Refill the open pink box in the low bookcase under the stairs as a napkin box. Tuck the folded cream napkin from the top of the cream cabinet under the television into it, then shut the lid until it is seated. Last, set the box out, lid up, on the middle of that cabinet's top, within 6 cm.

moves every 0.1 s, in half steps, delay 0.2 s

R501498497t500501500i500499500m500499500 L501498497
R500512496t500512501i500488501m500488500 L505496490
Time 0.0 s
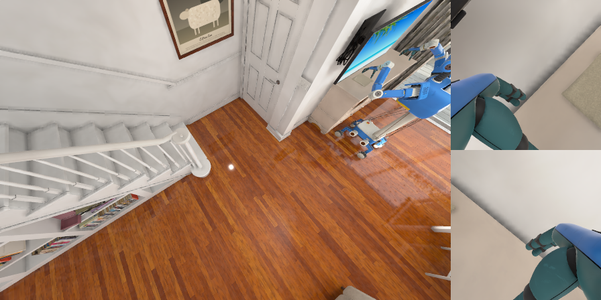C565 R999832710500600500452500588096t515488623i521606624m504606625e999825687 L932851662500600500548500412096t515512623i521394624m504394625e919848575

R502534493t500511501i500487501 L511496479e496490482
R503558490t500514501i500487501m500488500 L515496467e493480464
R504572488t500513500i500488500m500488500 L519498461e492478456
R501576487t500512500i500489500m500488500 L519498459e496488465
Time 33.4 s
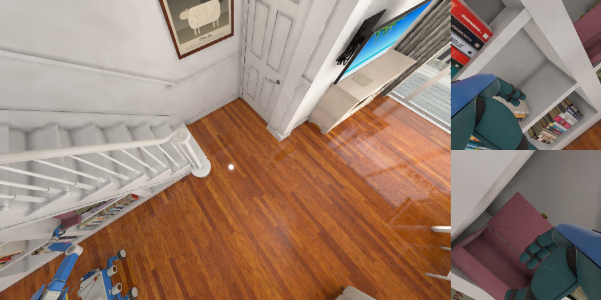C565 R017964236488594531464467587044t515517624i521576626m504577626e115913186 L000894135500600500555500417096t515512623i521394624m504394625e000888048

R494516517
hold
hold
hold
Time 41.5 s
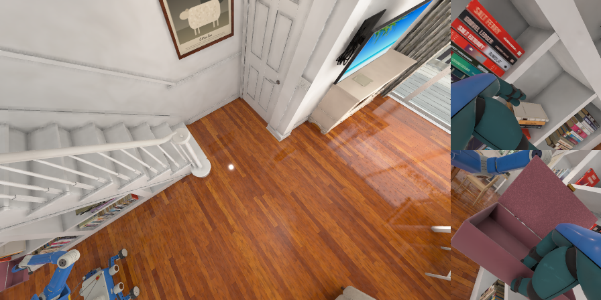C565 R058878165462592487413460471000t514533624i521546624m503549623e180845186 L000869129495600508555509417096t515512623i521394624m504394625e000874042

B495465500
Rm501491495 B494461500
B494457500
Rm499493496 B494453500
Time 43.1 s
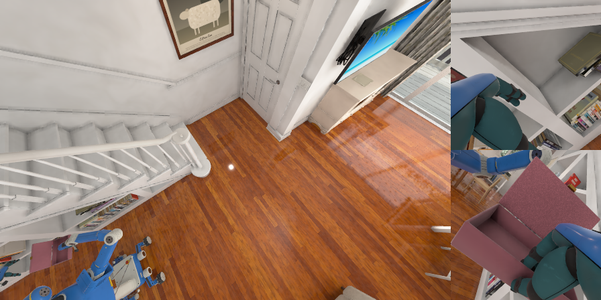C565 R142878205462592487413460471000t514532624i520546624m502548623e262845226 L056869168495600508555509417096t515512623i521394624m504394625e055874081

B489424499
B489422499
B489422500
B489422500
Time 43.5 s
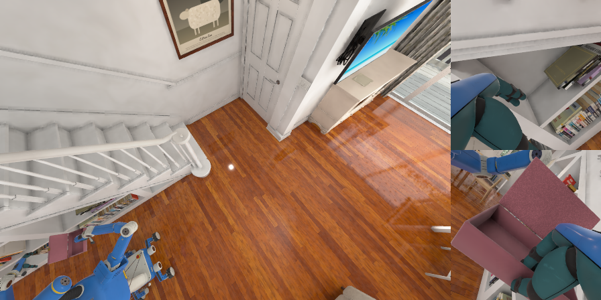C565 R175878220462592487413460471000t514532624i520546624m502548623e292845240 L089869184495600508555509417096t515512623i521394624m504394625e084874095

B488423500
B489423500
B489423500
B489424500
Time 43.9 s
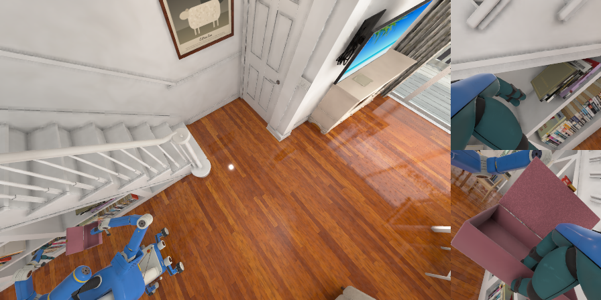C565 R201878233462592487413460471000t514532624i520546624m502548623e322845254 L115869196495600508555509417096t515512623i521394624m504394625e114874109

B489426500
B489426500
B490429500
B490430500
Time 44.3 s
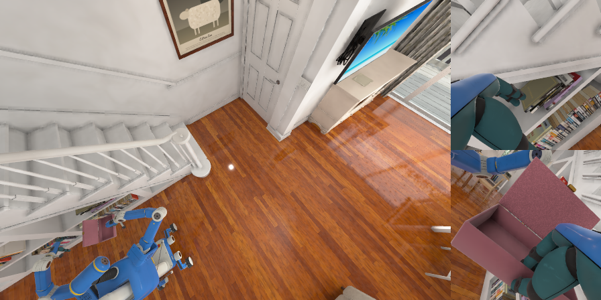C565 R230878246462592487413460471000t514532624i520546624m502548623e350845267 L144869210495600508555509417096t515512623i521394624m504394625e142874123

B490432500
Rt506530488m503490494 B490435500
B491438500
B492441500
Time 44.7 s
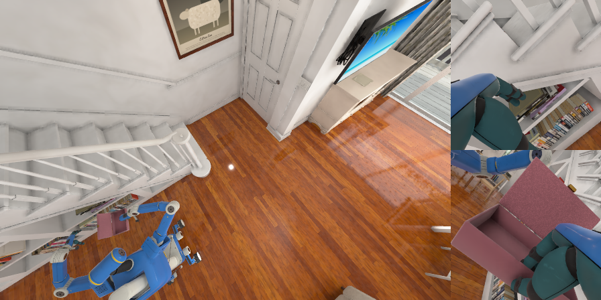C565 R256878259462592487413460471000t514532624i520546624m502548623e376845280 L170869223495600508555509417096t515512623i521394624m504394625e168874135

B492444500
B492447500
B493451500
B494454500
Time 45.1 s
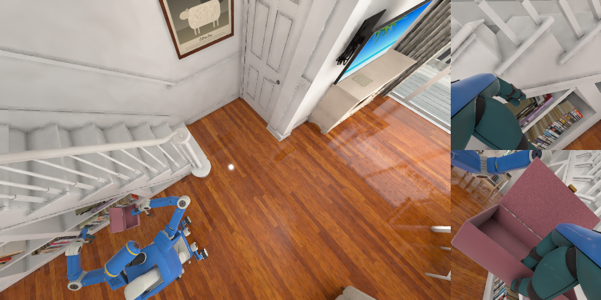C565 R280878270462592487413460471000t514532624i520546624m503548623e398845290 L194869234495600507555509417096t515512623i521394624m504394625e190874145

B494458500
B494462500
B495466499
B496470499
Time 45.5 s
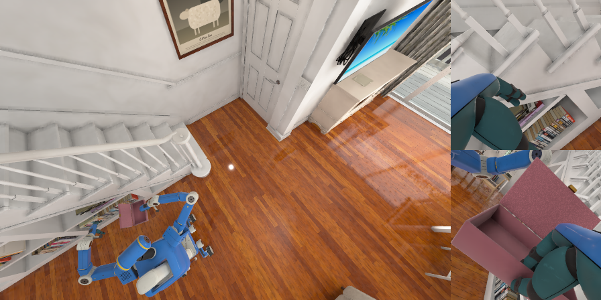C565 R296878278462592487413460471000t514532624i520546624m503548623e414845298 L210869242495600507555509417096t515512623i521394624m504394625e207874153

B496474500
B497479500
B498483500
B498488500
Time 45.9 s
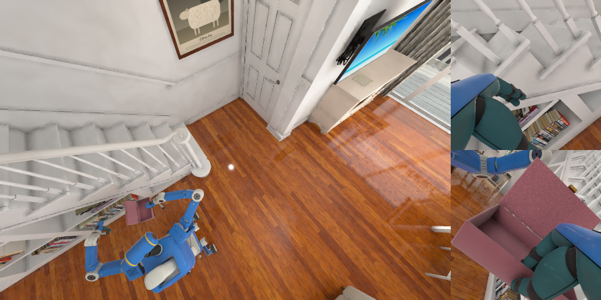C565 R305878282462592487413460472000t514532624i520546624m503548623e425845302 L219868246495600507555509417096t515512623i521394624m504394625e217874158

B498492500
hold
B500497500
B499495500
